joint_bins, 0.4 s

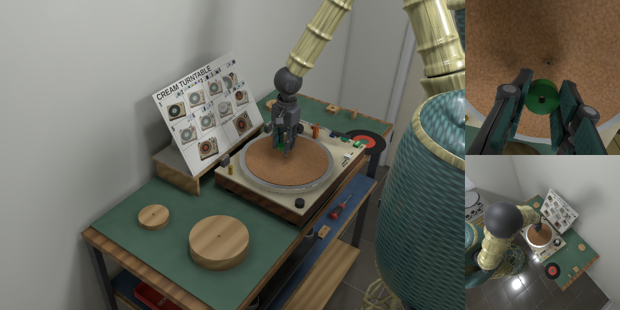R joints 153 16 7 131 -38 -28 136, 549 -237 196, 0 1 -100, -98 21 0, 31. Torso joints 718. Base. Camera 164 891 1042, 36 -71 -60, -89 -45 -1

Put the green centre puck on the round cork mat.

133 135 121 130 124 126 123 0 128 128 128 128
